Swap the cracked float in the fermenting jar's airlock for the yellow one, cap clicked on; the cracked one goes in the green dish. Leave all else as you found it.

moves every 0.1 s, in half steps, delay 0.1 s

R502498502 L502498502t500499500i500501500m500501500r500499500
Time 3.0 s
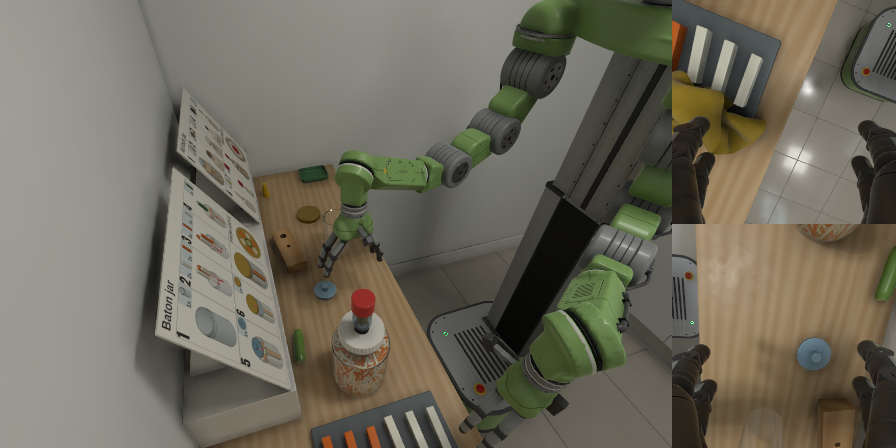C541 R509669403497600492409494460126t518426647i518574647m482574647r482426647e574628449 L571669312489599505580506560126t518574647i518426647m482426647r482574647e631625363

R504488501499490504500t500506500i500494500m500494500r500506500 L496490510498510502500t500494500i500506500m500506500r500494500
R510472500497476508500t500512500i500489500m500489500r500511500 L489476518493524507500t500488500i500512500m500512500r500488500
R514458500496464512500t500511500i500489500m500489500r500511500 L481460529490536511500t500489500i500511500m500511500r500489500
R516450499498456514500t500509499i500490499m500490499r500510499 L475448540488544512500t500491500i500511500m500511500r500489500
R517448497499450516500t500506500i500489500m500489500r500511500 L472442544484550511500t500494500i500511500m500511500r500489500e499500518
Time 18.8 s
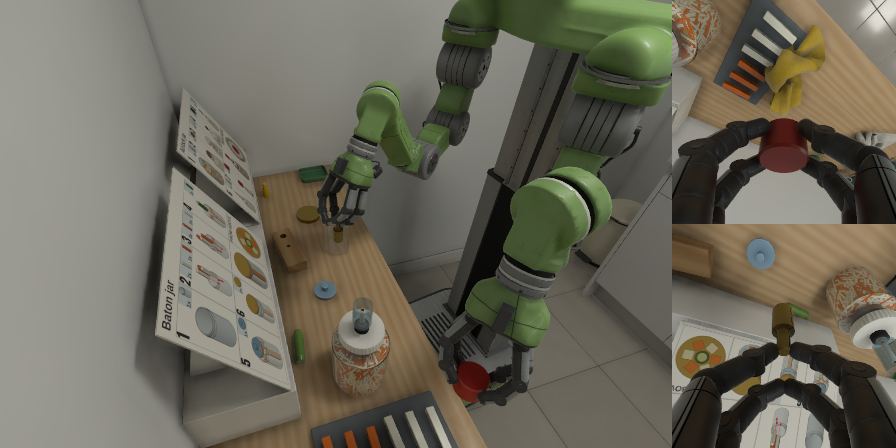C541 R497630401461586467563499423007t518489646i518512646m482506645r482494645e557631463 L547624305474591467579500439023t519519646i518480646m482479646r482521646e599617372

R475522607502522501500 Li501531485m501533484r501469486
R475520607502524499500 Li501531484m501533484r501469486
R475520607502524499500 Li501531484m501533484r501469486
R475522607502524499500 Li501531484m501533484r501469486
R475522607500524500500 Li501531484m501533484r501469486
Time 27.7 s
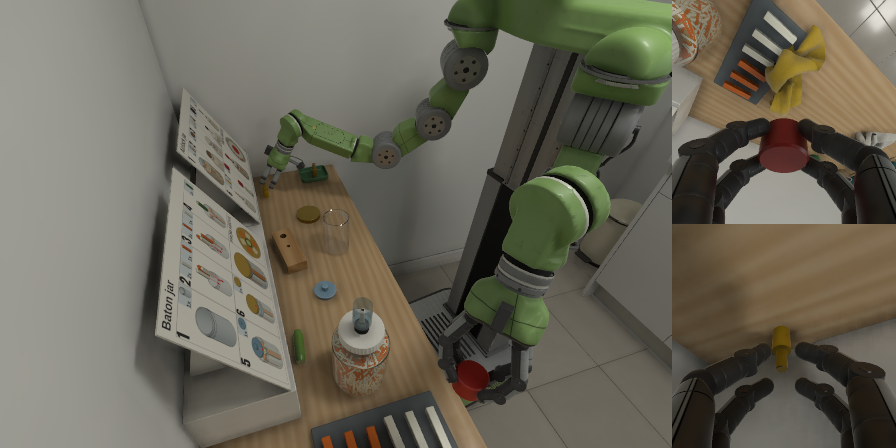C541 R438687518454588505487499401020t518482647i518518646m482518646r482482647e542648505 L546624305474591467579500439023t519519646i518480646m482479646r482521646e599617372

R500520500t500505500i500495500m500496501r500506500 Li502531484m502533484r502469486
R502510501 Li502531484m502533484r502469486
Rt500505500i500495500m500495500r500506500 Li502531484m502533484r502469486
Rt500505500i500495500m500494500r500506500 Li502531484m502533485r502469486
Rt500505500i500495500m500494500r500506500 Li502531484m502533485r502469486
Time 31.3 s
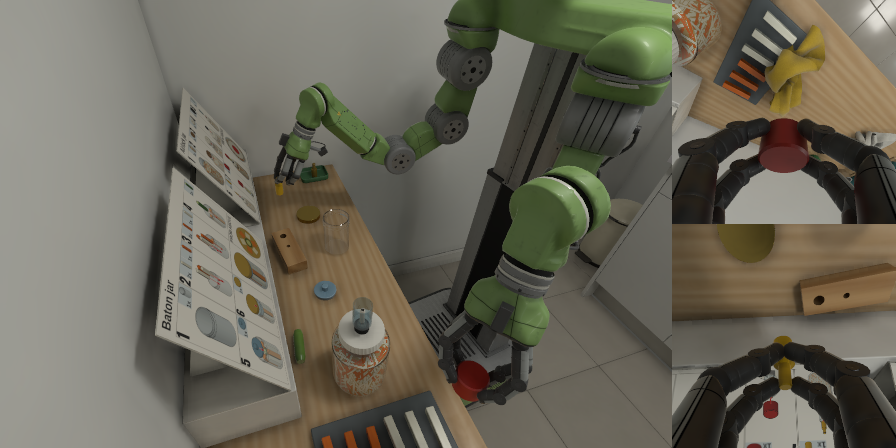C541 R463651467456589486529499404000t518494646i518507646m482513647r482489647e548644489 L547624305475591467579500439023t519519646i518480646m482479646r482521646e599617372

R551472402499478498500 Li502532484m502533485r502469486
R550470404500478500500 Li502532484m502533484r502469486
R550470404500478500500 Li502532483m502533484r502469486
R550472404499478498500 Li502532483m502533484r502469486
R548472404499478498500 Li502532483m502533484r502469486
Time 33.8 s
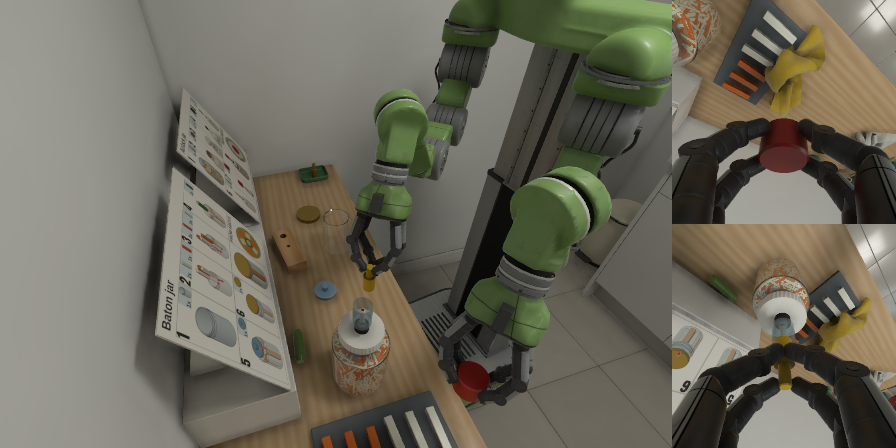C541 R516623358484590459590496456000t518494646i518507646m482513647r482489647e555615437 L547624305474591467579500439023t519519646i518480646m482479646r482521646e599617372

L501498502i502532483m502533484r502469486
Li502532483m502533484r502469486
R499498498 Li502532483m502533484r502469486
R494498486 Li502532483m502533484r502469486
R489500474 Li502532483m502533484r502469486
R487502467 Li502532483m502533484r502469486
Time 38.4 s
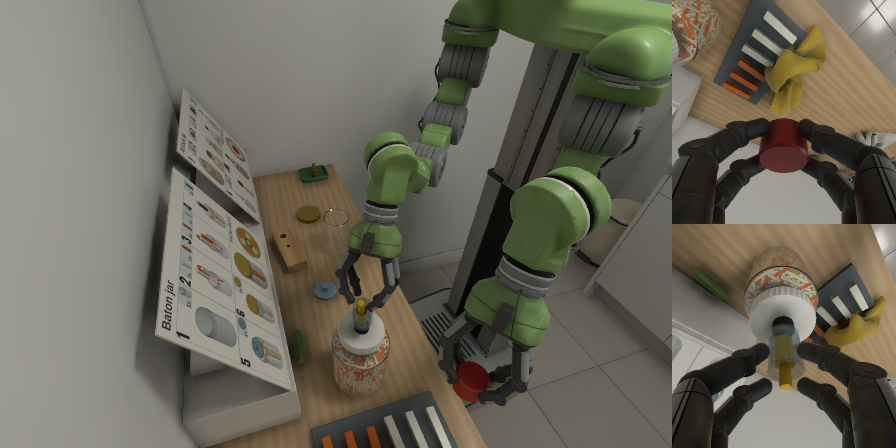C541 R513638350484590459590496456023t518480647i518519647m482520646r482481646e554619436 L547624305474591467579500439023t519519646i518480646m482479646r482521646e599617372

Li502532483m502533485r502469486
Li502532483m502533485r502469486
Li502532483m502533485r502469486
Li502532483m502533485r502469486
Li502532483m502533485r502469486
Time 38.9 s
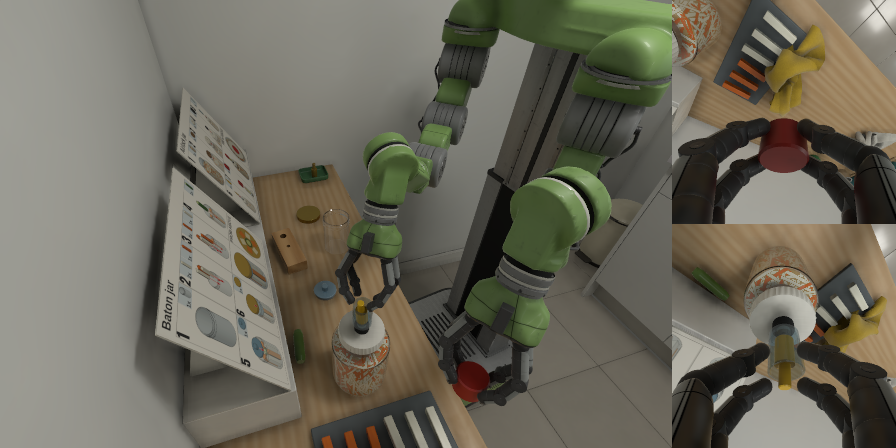C541 R513638350484590459590496456023t518480647i518519647m482520646r482481646e554619436 L547624305474591467579500439023t519519646i518480646m482479646r482521646e599617372

Li502532483m502533485r502469486
Li502532483m502533485r502469486
Li502532483m502533485r502469486
Li502532483m502533485r502469486
Li502532483m502533485r502469486
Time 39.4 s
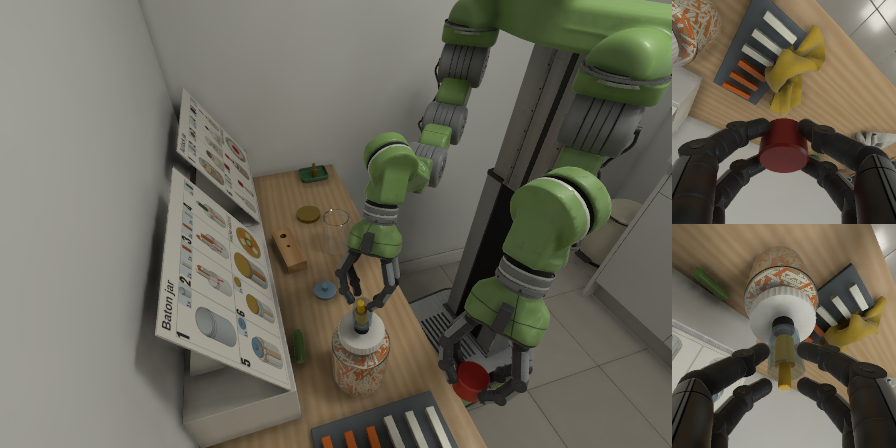C541 R513638350484590459590496456023t518480647i518519647m482520646r482481646e554619436 L547624305474591467579500439023t519519646i518480646m482479646r482521646e599617372

Li502532483m502533485r502469486
Li502532483m502533485r502469486
Li502532483m502533485r502469486
Li502532483m502533485r502469486
Li502532483m502533485r502469486
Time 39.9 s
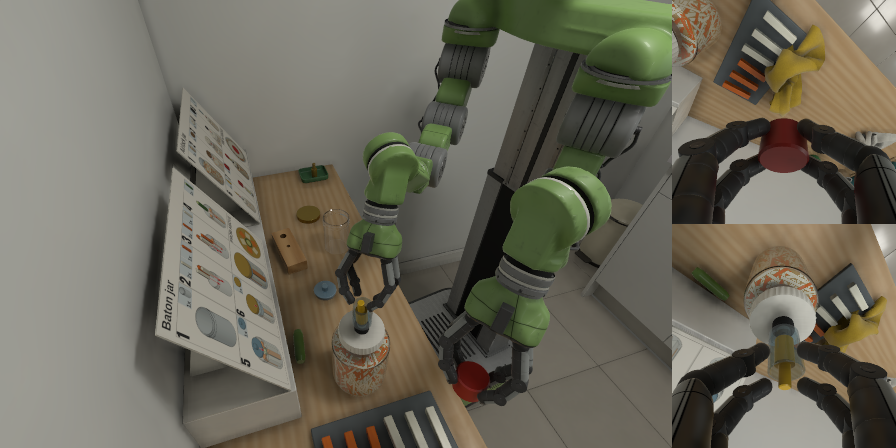C541 R513638350484590459590496456023t518480647i518519647m482520646r482481646e554619436 L547624305474591467579500439023t519519646i518480646m482479646r482521646e599617372

Li502532483m502533485r502469486
Li502532483m502533485r502469486
Li502532483m502533485r502469486
Li502532483m502533485r502469486
Li502532483m502533485r502469486
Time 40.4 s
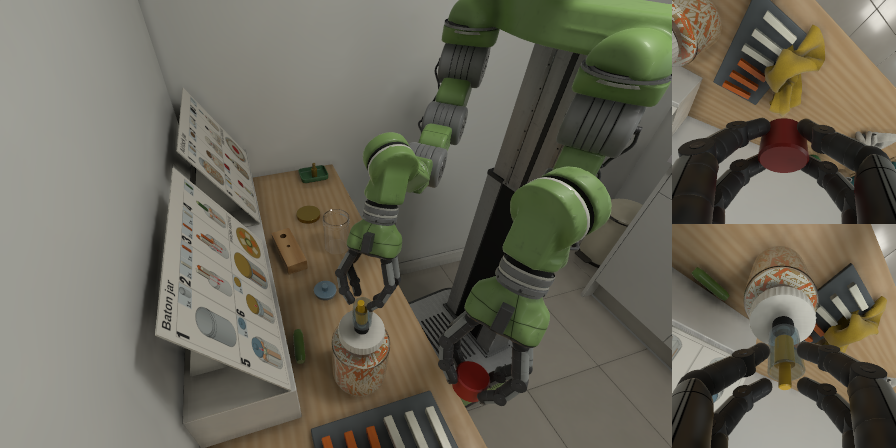C541 R513638350484590459590496456023t518480647i518519647m482520646r482481646e554619436 L547624305474591467579500439023t519519646i518480646m482479646r482521646e599617372

Li502532483m502533485r502469486
Li502532483m502533485r502469486
Li502532483m502533485r502469486
Li502532483m502533485r502469486
Li502532483m502533485r502469486
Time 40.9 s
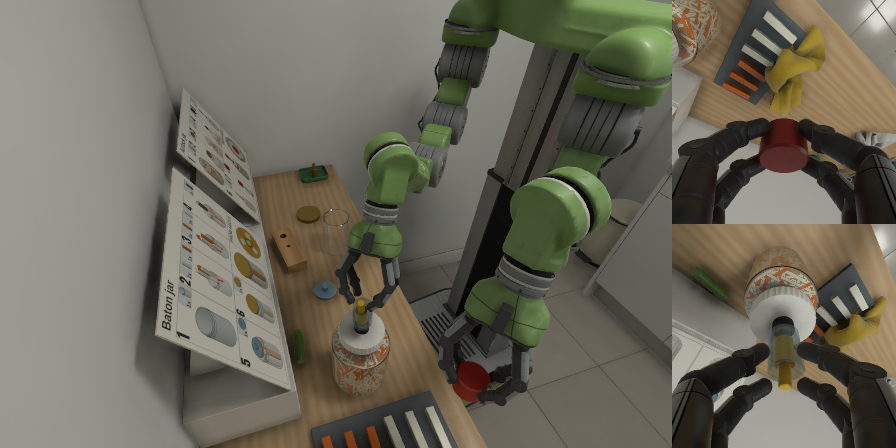C541 R513638350484590459590496456023t518480647i518519647m482520646r482481646e554619436 L547624305474591467579500439023t519519646i518480646m482479646r482521646e599617372

Li502532483m502533485r502469486
Li502532483m502533485r502469486
Li502532483m502533485r502469486
Li502532483m502533485r502469486
Li502532483m502533485r502469486
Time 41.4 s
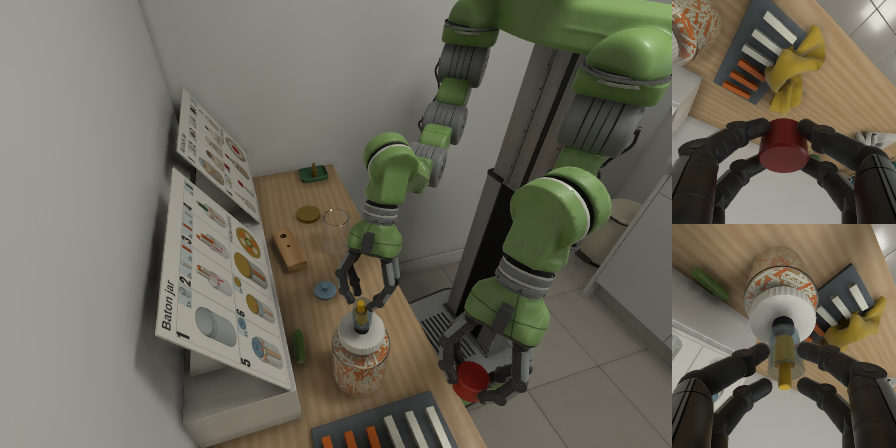C541 R513638350484590459590496456023t518480647i518519647m482520646r482481646e554619436 L547624305474591467579500439023t519519646i518480646m482479646r482521646e599617372

Li502532483m502533485r502469486
Li502532483m502533485r502469486
Li502532483m502533485r502469486
Li502532483m502533485r502469486
Li502532483m502533485r502469486
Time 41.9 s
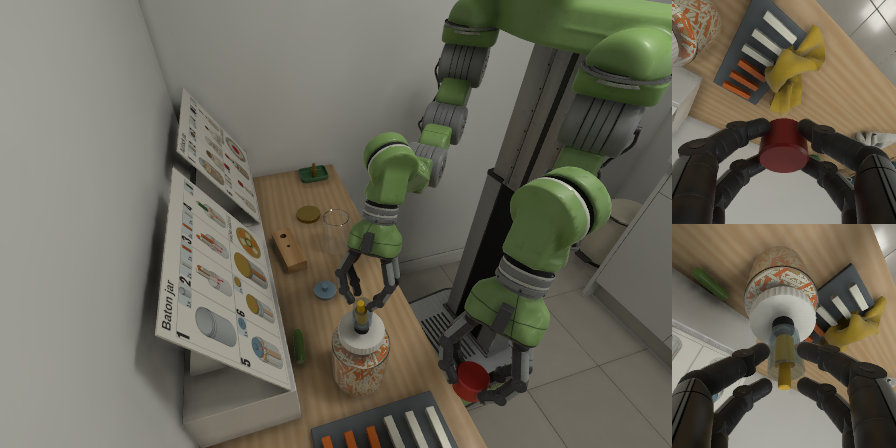C541 R513638350484590459590496456023t518480647i518519647m482520646r482481646e554619436 L547624305474591467579500439023t519519646i518480646m482479646r482521646e599617372

Li502532483m502533485r502469486
Li502532483m502533485r502469486
Li502532483m502533485r502469486
Li502532483m502533485r502469486
Li502532483m502533485r502469486
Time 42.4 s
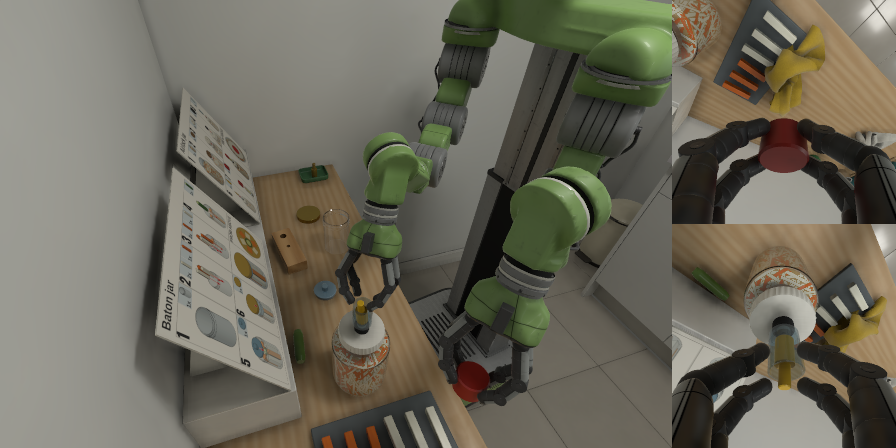C541 R513638350484590459590496456023t518480647i518519647m482520646r482481646e554619436 L547624305474591467579500439023t519519646i518480646m482479646r482521646e599617372

Li502532483m502533485r502469486
Li502532483m502533485r502469486
Li502532483m502533485r502469486
Li502532483m502533485r502469486
Li502532483m502533485r502469486
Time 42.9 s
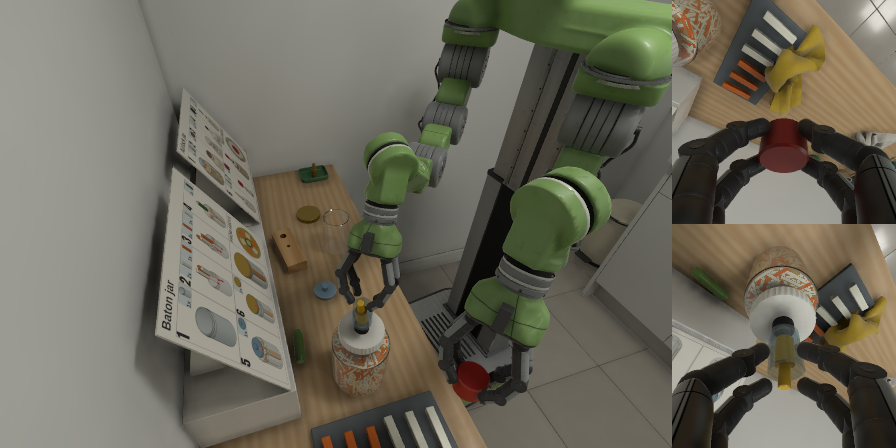C541 R513638350484590459590496456023t518480647i518519647m482520646r482481646e554619436 L547624305474591467579500439023t519519646i518480646m482479646r482521646e599617372

Li502532483m502533485r502469486
Li502532483m502533485r502469486
Li502532483m502533485r502469486
Li502532483m502533485r502469486
Li502532483m502533485r503469486
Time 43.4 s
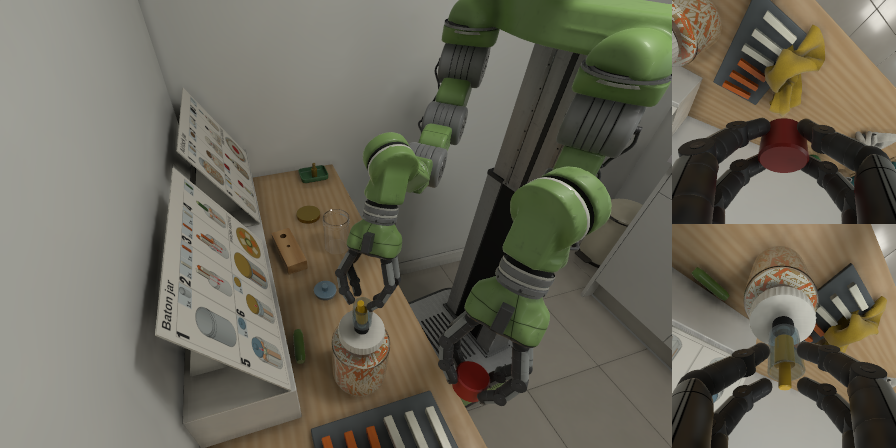C541 R513638350484590459590496456023t518480647i518519647m482520646r482481646e554619436 L547624305474591467579500439023t519519646i518480646m482479646r482521646e599617372

Li502532483m502533485r503469486
Li502532483m503533485r503469486
Li502532483m503533485r503469486
Li502532483m503533485r503469486
Li502532483m503533485r503469486
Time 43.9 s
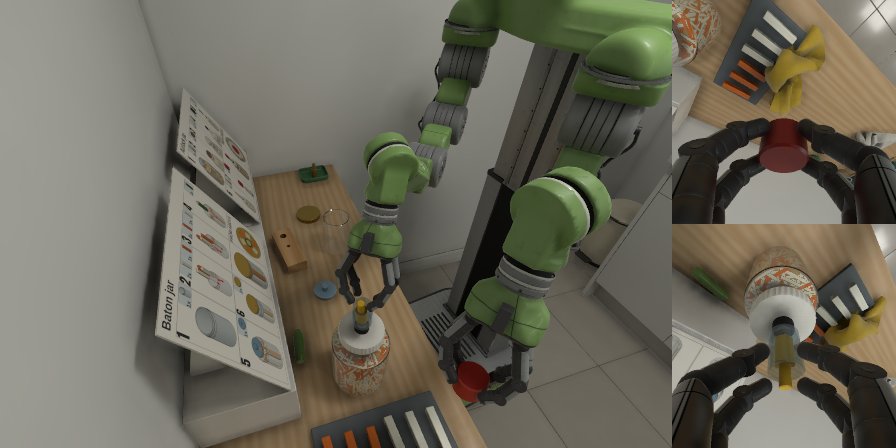C541 R513638350484590459590496456023t518480647i518519647m482520646r482481646e554619436 L547624305474591467579500439023t519519646i518480646m482479646r482521646e599617372

Li502532483m503533485r503469486
Li502532483m503533485r503469486
Li502532483m503533485r503469486
Li502532483m503533485r503469486
Li502532483m503533485r503469486
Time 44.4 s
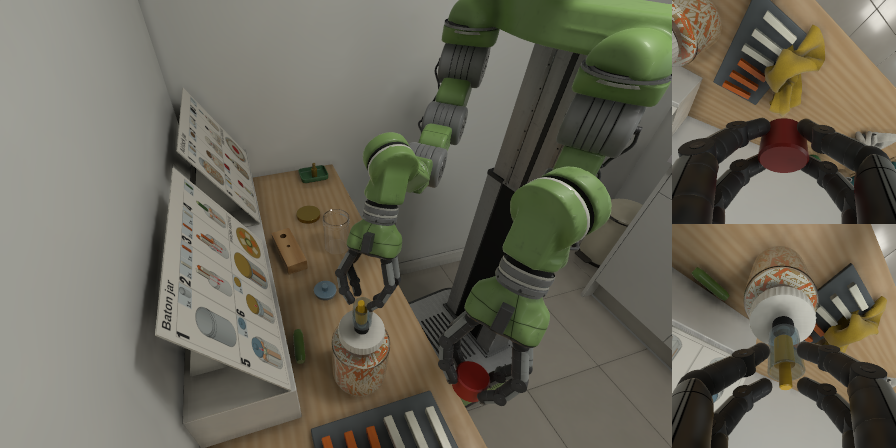C541 R513638350484590459590496456023t518480647i518519647m482520646r482481646e554619436 L547624305474591467579500439023t519519646i518480646m482479646r482521646e599617372

Li502532483m503533485r503469486
Li502532483m503533485r503469486
Li502532483m503533485r503469486
Li502532483m503533485r503469486
Li502532483m503533485r503469486
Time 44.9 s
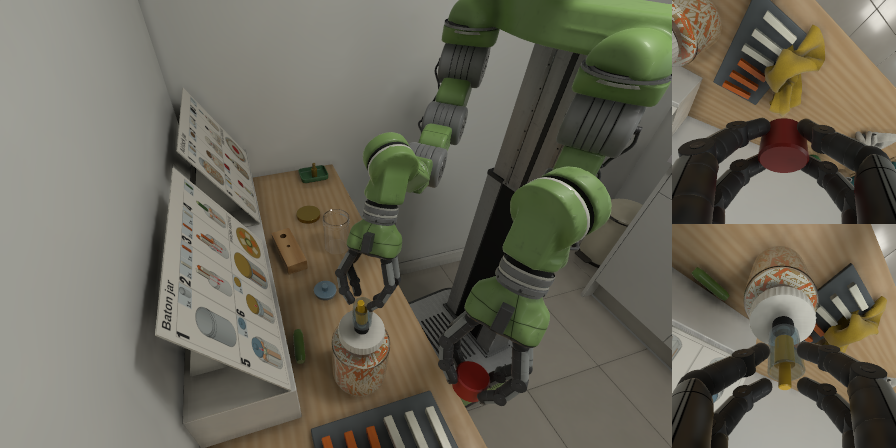C541 R513638350484590459590496456023t518480647i518519647m482520646r482481646e554619436 L547624305474591467579500439023t519519646i518480646m482479646r482521646e599617372

Li502532483m503533485r503469486
Li502532483m503533485r503469486
Li502532483m503533485r503469486
Li502532483m503533485r503469486
Li502532483m503533485r503469486
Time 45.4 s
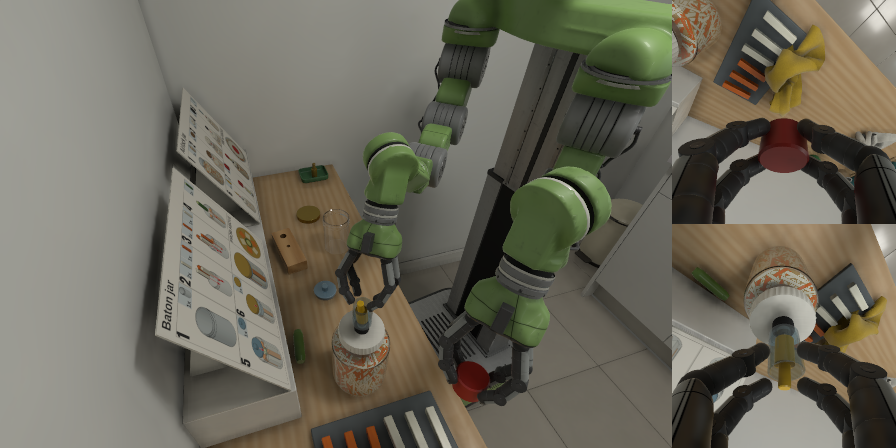C541 R513638350484590459590496456023t518480647i518519647m482520646r482481646e554619436 L547624305474591467579500439023t519519646i518480646m482479646r482521646e599617372

Li502532483m503533485r503469486
Li502532483m503533485r503469486
Li503532483m503533485r503469486
Li503532483m503533485r503469486
Li503532483m503533485r503469486
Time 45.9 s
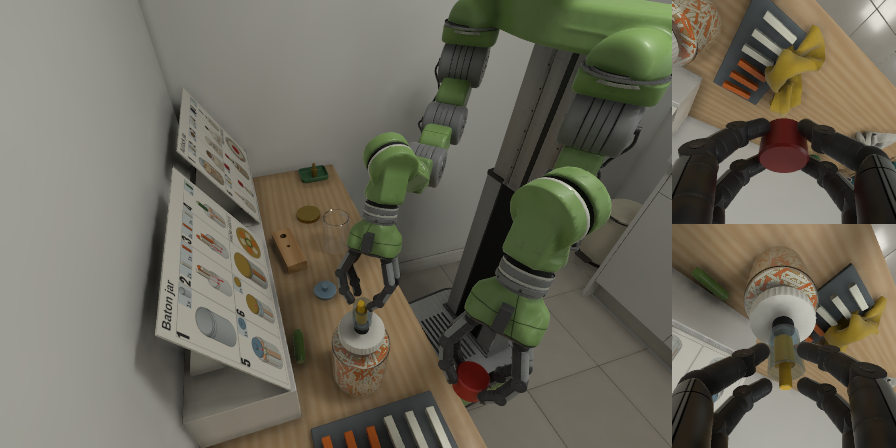C541 R513638350484590459590496456023t518480647i518519647m482520646r482481646e554619436 L547624305474591467579500439023t519519646i518480646m482479646r482521646e599617372

Li503532483m503533485r503469486
Li503532483m503533485r503469486
Li503532483m503533485r503469486
Li503532483m503533485r503469486
Li503532483m503533485r503469486
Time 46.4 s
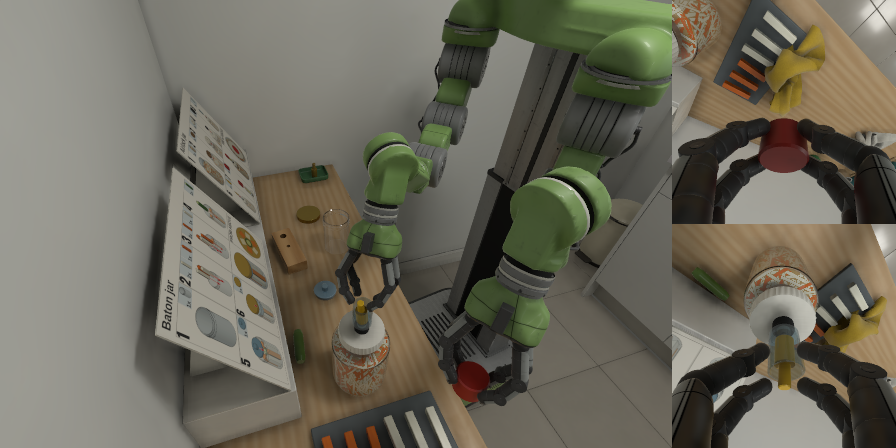C541 R513638350484590459590496456023t518480647i518519647m482520646r482481646e554619436 L547624305474591467579500439023t519519646i518480646m482479646r482521646e599617372

Li503532483m503533485r503469486
Li503532483m503533485r503469486
Li503532483m503533485r503469486
Li503532483m503533485r503469486
Li503532483m503533485r503469486
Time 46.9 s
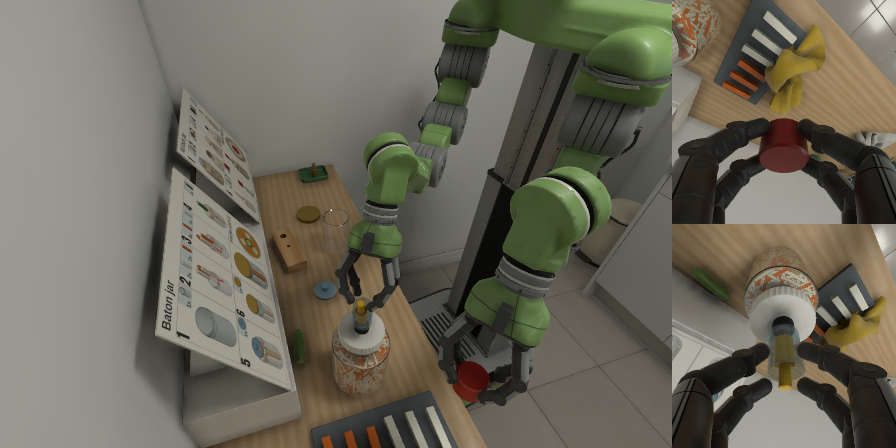C541 R513638350484590459590496456023t518480647i518519647m482520646r482481646e554619436 L547624305474591467579500439023t519519646i518480646m482479646r482521646e599617372

Li503532483m503532485r503469486
Li503532483m503532485r503469486
Li503532483m503533485r503469486
Li503532483m503533485r503469486
Li503532483m503533485r503469486
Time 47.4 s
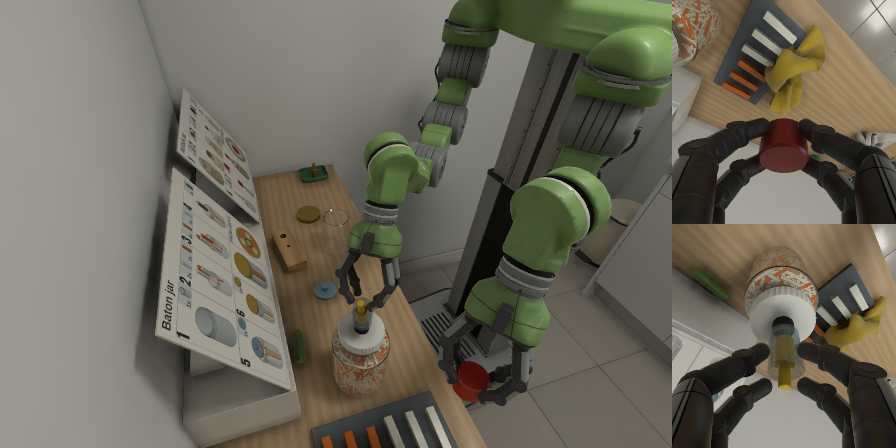C541 R513638350484590459590496456023t518480647i518519647m482520646r482481646e554619436 L547624305474591467579500439023t519519646i518480646m482479646r482521646e599617372

Li503532483m503532485r503469486
Li503532483m503532485r503469486
Li503532483m503533485r503469486
Li503532483m503533485r503469486
Li503532483m503532485r503469486
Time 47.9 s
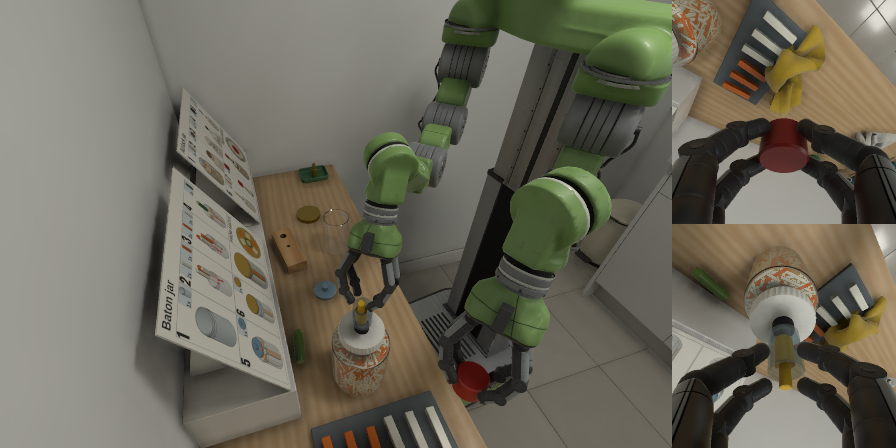C541 R513638350484590459590496456023t518480647i518519647m482520646r482481646e554619436 L547624305474591467579500439023t519519646i518480646m482479646r482521646e599617372

Li503532483m503532485r503469486
Li503532483m503532485r503469486
Li503532483m503533485r503469486
Li503532483m503533485r503469486
Li503532483m503532485r503469486
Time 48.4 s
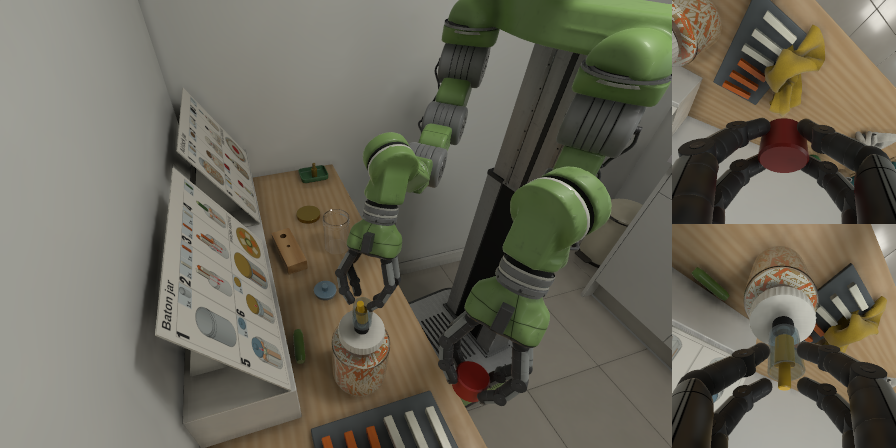C541 R513638350484590459590496456023t518480647i518519647m482520646r482481646e554619436 L547624305474591467579500439023t519519646i518480646m482479646r482521646e599617372

Li503532483m503532485r503469486
Li503532483m503532485r503469486
Li503532483m503532485r503469486
Li503532483m503532485r503469486
Li503532483m503532485r503469486
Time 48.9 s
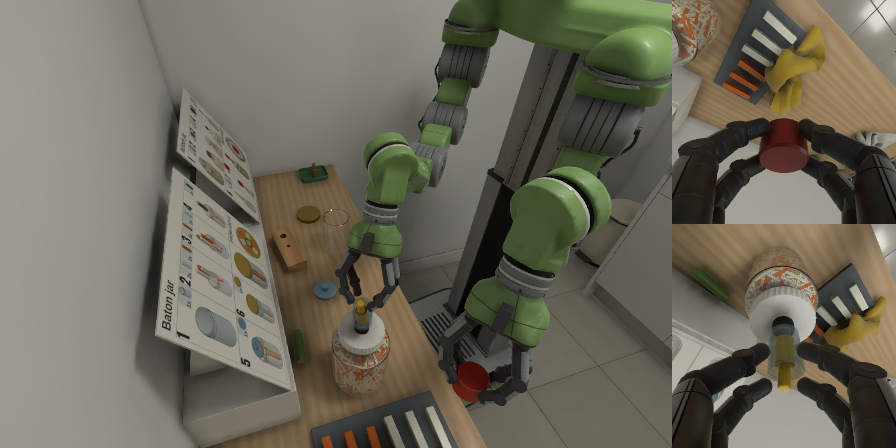C541 R513638350484590459590496456023t518480647i518519647m482520646r482481646e554619436 L547624305474591467579500439023t519519646i518480646m482479646r482521646e599617372

Li503532483m503532485r503469486
Li503532483m503532485r503469486
Li503532483m503532485r503469486
Li503532483m503532485r503469486
Li503532483m503532485r503469486
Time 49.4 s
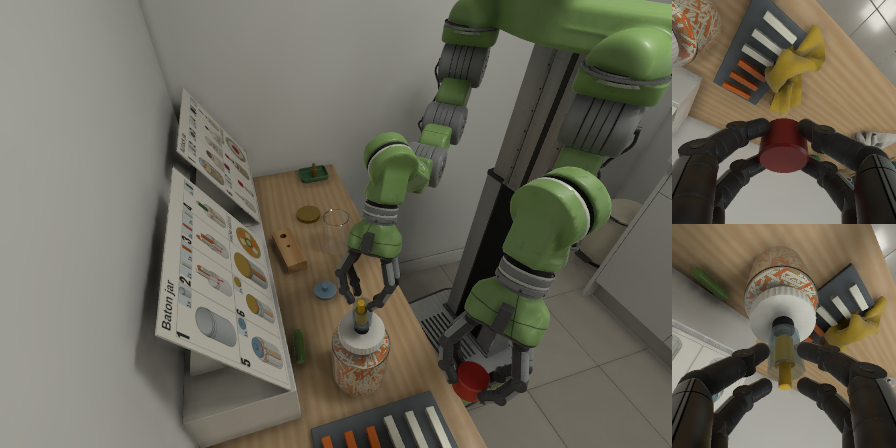C541 R513638350484590459590496456023t518480647i518519647m482520646r482481646e554619436 L547624305474591467579500439023t519519646i518480646m482479646r482521646e599617372

Li503532483m503532485r503469486
Li503532483m503532485r503469486
Li503532483m503532485r503469486
Li503532483m503532485r503469486
Li503532483m503532485r503469486
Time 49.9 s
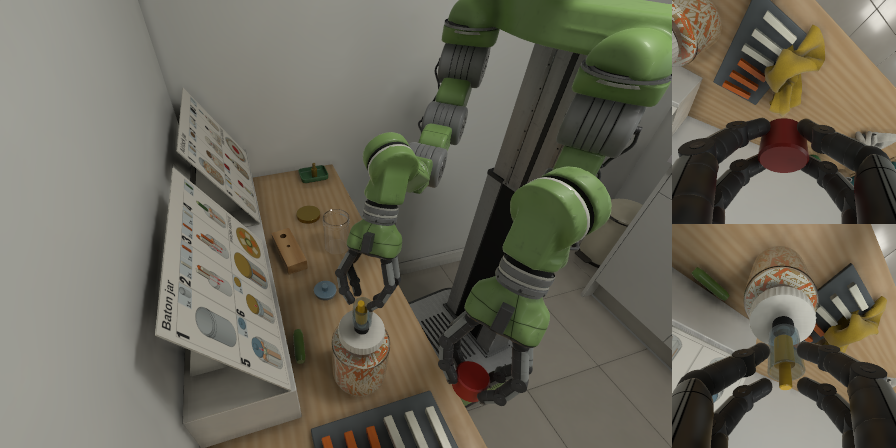C541 R513638350484590459590496456023t518480647i518519647m482520646r482481646e554619436 L547624305474591467579500439023t519519646i518480646m482479646r482521646e599617372

Li503532483m503532485r503469486
Li503532483m503532485r503469486
Li503532483m503532485r503469486
Li503532483m503532485r503469486
Li503532483m503532485r503469486
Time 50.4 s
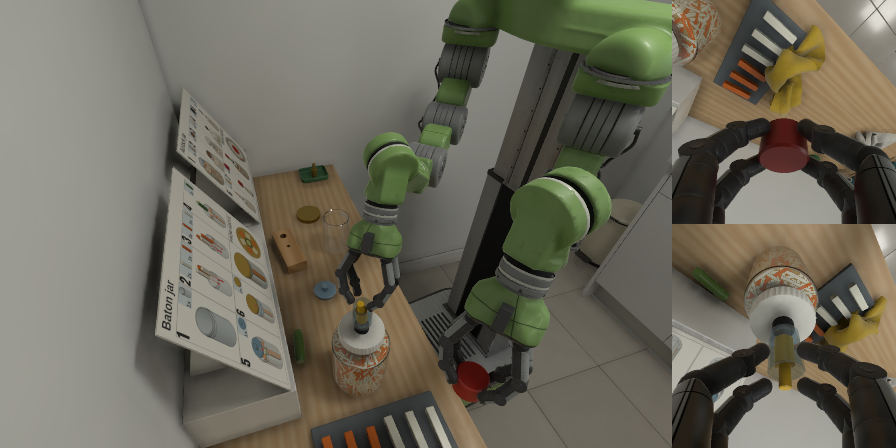C541 R513638350484590459590496456023t518480647i518519647m482520646r482481646e554619436 L547624305474591467579500439023t519519646i518480646m482479646r482521646e599617372

Li503532483m503532485r503469486
Li503532483m503532485r503469486
Li503532483m503532485r503469486
Li503532483m503532485r503469486
Li503532483m503532485r503469486
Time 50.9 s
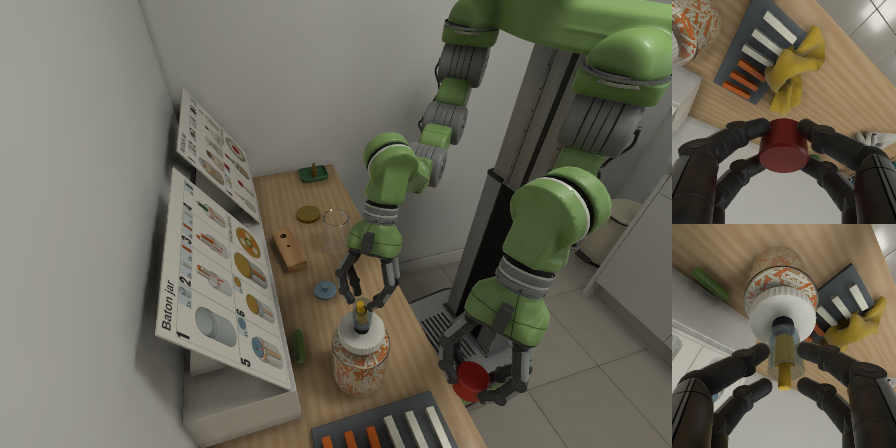C541 R513638350484590459590496456023t518480647i518519647m482520646r482481646e554619436 L547624305474591467579500439023t519519646i518480646m482479646r482521646e599617372

Li503532483m503532485r503469486
Li503532483m503532485r503469486
Li503532483m503532485r503469486
Li503532483m503532485r503469486
Li503532483m503532485r503469486
